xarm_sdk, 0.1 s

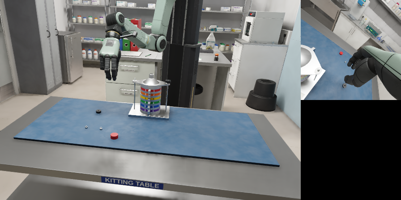R 588 48 208, 0 0 -100, 87 49 0, 34, tips 19 30 149, 31 82 150, 9 83 150, -13 48 80. Base. Camera 1317 778 510, -75 -53 -38, -59 81 4
arm.set_servo_cartesian([587.7, 48.4, 207.9, -179.9, -0.3, 119.2])
arm.set_gripper_position(249)
arm.move_thumb(19.3, 29.6, 148.9)
arm.move_index(30.7, 82.2, 150.0)
arm.move_middle(8.5, 82.7, 149.9)
arm.move_ring(-13.3, 48.4, 79.5)
base.move(0.0, 0.0, 0.0)

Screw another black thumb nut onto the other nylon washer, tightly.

arm.set_servo_cartesian([608.0, 14.7, 174.2, -179.9, -0.1, 118.8])
arm.set_gripper_position(250)
arm.move_thumb(19.5, 30.0, 149.1)
arm.move_index(30.6, 82.5, 150.5)
arm.move_middle(8.5, 82.6, 150.0)
arm.move_ring(-13.2, 48.3, 79.1)
base.move(-0.1, 0.0, 0.0)
